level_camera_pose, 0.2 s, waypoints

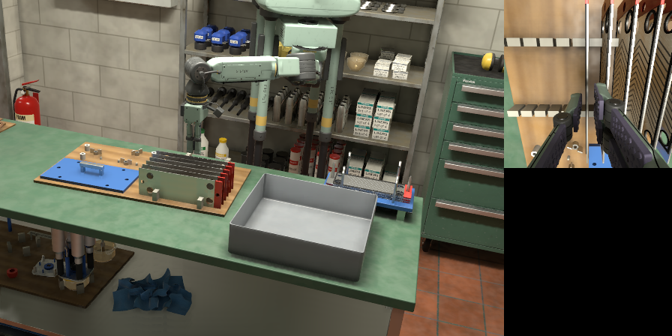R -125 734 1732, 0 100 0, -23 0 -97, 15. Base. Camera 870, 3 42 91, 100 -7 0
R469684683500600500477500403015 B500500500

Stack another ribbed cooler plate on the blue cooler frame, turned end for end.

R469689684
